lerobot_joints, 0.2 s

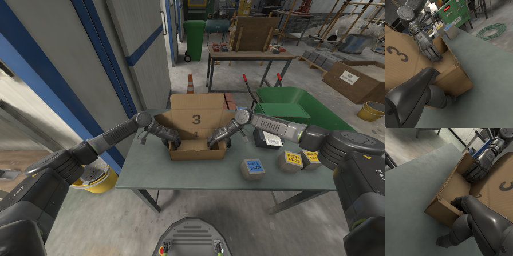R joints 75 38 -91 79 105 -57 -60, 492 -148 23, 2 -12 -99, -2 99 -12, 83, tips 15 -2 124, 21 96 125, 4 96 126, -12 96 122, -28 95 107. L joints 59 35 -67 77 101 -63 -60, 484 103 26, -4 -9 -99, -2 100 -9, 12, tips 15 -33 126, 21 -60 127, 4 -60 127, -13 -59 123, -28 -72 109. Torso joints 290. Base. Head 0 45. Camera 90 1 600, 68 0 -73, 0 -100 0
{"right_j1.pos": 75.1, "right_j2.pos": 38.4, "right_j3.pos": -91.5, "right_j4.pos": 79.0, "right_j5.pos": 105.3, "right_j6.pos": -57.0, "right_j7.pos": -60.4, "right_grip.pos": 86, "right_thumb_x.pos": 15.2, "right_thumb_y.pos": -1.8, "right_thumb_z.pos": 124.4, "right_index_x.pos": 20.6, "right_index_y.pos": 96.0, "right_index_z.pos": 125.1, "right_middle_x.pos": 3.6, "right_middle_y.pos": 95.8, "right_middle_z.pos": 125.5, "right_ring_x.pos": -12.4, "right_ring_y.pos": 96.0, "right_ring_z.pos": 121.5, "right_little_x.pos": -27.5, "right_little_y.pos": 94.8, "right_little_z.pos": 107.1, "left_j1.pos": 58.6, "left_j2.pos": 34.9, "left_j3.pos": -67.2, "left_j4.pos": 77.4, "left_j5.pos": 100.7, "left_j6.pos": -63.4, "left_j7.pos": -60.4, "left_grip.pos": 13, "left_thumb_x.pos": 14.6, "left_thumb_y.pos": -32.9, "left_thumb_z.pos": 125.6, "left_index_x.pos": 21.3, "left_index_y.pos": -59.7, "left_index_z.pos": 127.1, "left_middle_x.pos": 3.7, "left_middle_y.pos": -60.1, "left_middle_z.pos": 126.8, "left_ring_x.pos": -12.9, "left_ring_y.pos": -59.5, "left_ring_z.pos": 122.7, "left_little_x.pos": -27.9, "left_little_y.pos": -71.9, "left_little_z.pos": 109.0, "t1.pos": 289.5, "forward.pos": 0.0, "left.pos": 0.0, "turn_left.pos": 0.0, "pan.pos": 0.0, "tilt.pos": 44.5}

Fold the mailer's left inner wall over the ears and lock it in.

{"right_j1.pos": 75.0, "right_j2.pos": 37.4, "right_j3.pos": -92.4, "right_j4.pos": 78.1, "right_j5.pos": 104.5, "right_j6.pos": -57.3, "right_j7.pos": -59.8, "right_grip.pos": 94, "right_thumb_x.pos": 14.5, "right_thumb_y.pos": -2.3, "right_thumb_z.pos": 124.6, "right_index_x.pos": 20.2, "right_index_y.pos": 96.7, "right_index_z.pos": 125.9, "right_middle_x.pos": 2.9, "right_middle_y.pos": 110.6, "right_middle_z.pos": 124.6, "right_ring_x.pos": -12.4, "right_ring_y.pos": 96.2, "right_ring_z.pos": 121.5, "right_little_x.pos": -28.1, "right_little_y.pos": 96.7, "right_little_z.pos": 105.7, "left_j1.pos": 57.7, "left_j2.pos": 33.9, "left_j3.pos": -67.1, "left_j4.pos": 75.8, "left_j5.pos": 100.9, "left_j6.pos": -62.7, "left_j7.pos": -61.7, "left_grip.pos": 0, "left_thumb_x.pos": 14.9, "left_thumb_y.pos": -57.3, "left_thumb_z.pos": 116.9, "left_index_x.pos": 20.9, "left_index_y.pos": -55.1, "left_index_z.pos": 125.9, "left_middle_x.pos": 3.8, "left_middle_y.pos": -57.4, "left_middle_z.pos": 125.9, "left_ring_x.pos": -12.4, "left_ring_y.pos": -55.9, "left_ring_z.pos": 121.6, "left_little_x.pos": -27.5, "left_little_y.pos": -72.5, "left_little_z.pos": 108.9, "t1.pos": 288.7, "forward.pos": 0.0, "left.pos": 0.0, "turn_left.pos": 0.0, "pan.pos": 0.0, "tilt.pos": 44.5}
